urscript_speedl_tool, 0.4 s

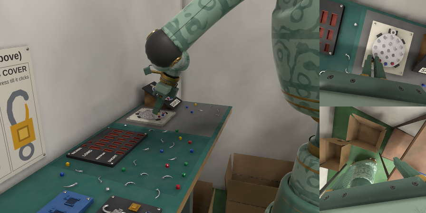R 645 239 1240, 0 100 0, 97 0 22, 110. L -16 341 985, -35 93 13, 36 0 93, 8. Base. Camera 392, 0 31 95, 100 1 0

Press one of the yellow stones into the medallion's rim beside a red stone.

speedl(in_tool([0.000, 0.000, 0.000, 0.00, 0.00, 0.00]), a=5) # right
rq_move(0) # right
speedl(in_tool([0.033, 0.020, 0.028, -0.01, -0.01, 0.05]), a=5) # left
rq_move(254) # left
set_base([0.000, 0.000, 0.000])
